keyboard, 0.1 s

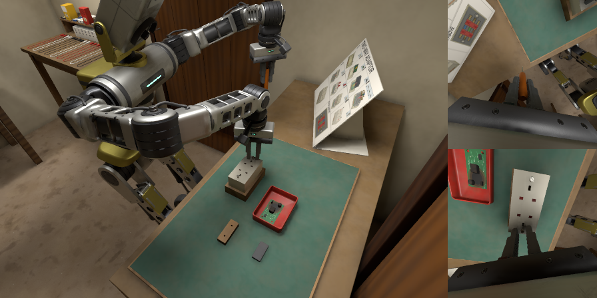R 64 566 573, 0 100 0, -98 0 21, 16. L 126 432 815, 0 100 1, -97 1 -24, 15. Base. Camera 668, -3 68 73, 100 5 0

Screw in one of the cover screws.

R> q12 L> x15
